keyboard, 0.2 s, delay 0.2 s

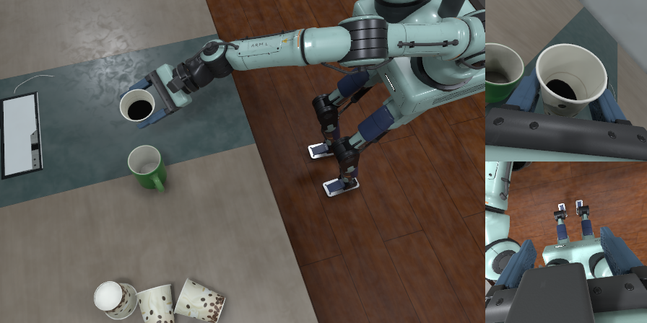R 145 496 688, 0 100 0, -28 0 96, 94. L -241 747 499, -86 37 -35, -50 -43 75, 65. Camera 1662, 0 90 44, 100 -1 0

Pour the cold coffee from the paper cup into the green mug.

L> a7 f6 s6 i2 q1 j1 x1
